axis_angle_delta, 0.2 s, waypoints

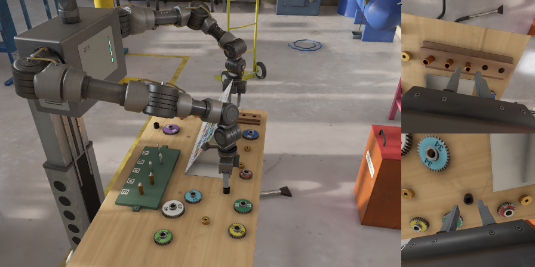R 606 -29 65, 0 0 -100, -12 99 0, 43. L 510 503 86, 0 0 -100, 100 3 0, 32. Base. Camera 844 -1042 988, -26 78 -56, 95 30 -2

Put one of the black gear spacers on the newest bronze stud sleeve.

right position: 0.1 0.2 -0.9; rotation: -0.03 0.02 -1.00 0.5
left position: 0.0 -0.1 0.0
base: 0.0 0.0 0.0
